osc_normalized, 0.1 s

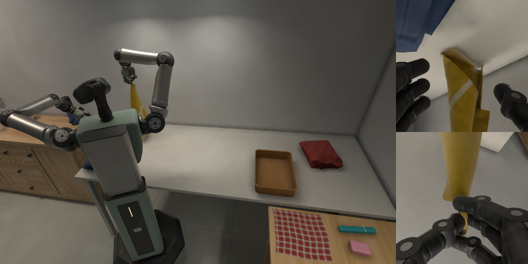R 569 -133 489, 57 -1 -82, 1 100 0, 0, tips 0 -6 144, 23 0 142, 0 11 149, -23 -8 141. L 533 202 236, 1 -65 -76, 100 1 0, 69, tips 0 44 145, 23 -42 147, 0 -43 147, -23 -42 146. Base. Camera -1057 -232 1108, 79 -18 -58, -26 -96 -7

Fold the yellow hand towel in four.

[0.000, 0.000, 0.000, 0.000, 0.000, 0.000, 1.00, 0.000, 0.000, 0.000, 0.000, 0.000, 0.000, 0.000, 0.000, 0.000, 0.000, 0.000, 0.000, 0.000, 0.000, 0.000, 0.000, 0.000, 0.000, -0.10, 0.000, 0.000, 0.000, 0.000, 0.000, 0.000, 0.000, 0.000, 0.000, 0.000, 0.000, 0.000, 0.000, 0.000, 0.000]
